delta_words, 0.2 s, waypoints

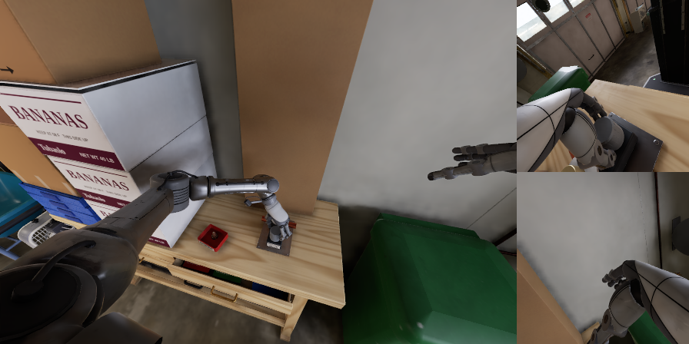R 408 225 315, -39 60 70, 86 -4 51, 104, tips 9 -10 133, 25 112 135, 7 113 135, -11 113 131. L 75 704 463, -2 100 0, -72 -2 69, 60, tips 12 -13 134, 26 -89 135, 7 -89 135, -11 -44 71. Camera 789, 0 62 78, 100 0 0

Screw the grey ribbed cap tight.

R right 1 tipaway 0 L left 1 down 1 ccw 27 tipright 1 open 1t500500500i500500500m500500500r500500500
